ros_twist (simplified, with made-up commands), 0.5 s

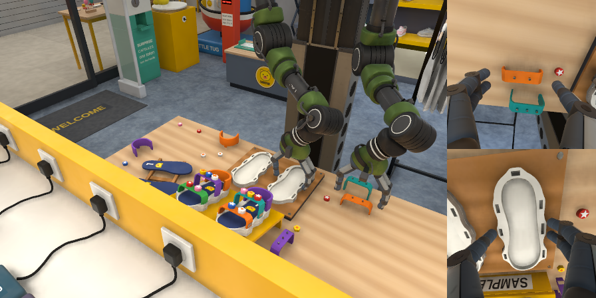R 374 125 39, 1 0 -100, 0 100 0, 83, tips 0 -50 146, 12 50 146, -12 50 146. L 349 322 58, 0 0 -100, 5 -100 0, 103, tips 0 61 146, 12 -59 147, -12 -59 147. Base. Camera 1102 439 691, -64 -51 -57, -60 80 -3

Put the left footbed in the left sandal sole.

right_twist: {linear: {x: -0.001, y: 0.000, z: 0.031}, angular: {x: 0.00, y: 0.00, z: 0.00}}
right_gripper: {position: 0.097}
right_thumb: {thumb_x: 0.000, thumb_y: -0.012, thumb_z: 0.000}
right_index: {index_x: 0.000, index_y: 0.011, index_z: 0.000}
right_middle: {middle_x: 0.000, middle_y: 0.010, middle_z: 0.000}
left_twist: {linear: {x: 0.000, y: 0.000, z: 0.000}, angular: {x: 0.00, y: 0.00, z: 0.00}}
left_gripper: {position: 0.104}
left_thumb: {thumb_x: 0.000, thumb_y: 0.000, thumb_z: 0.000}
left_index: {index_x: 0.000, index_y: 0.000, index_z: 0.000}
left_middle: {middle_x: 0.000, middle_y: 0.000, middle_z: 0.000}
cmd_vel: {linear: {x: 0.000, y: 0.000}, angular: {z: 0.000}}
